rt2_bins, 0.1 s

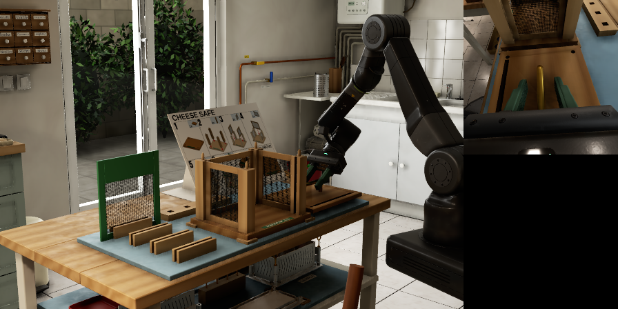R 477 142 70, -24 78 -57, 95 30 0, 44. Base. Camera -988 1237 535, 85 -48 -20, -49 -87 0

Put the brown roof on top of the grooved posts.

0 127 130 127 128 128 128 154 128 128 128
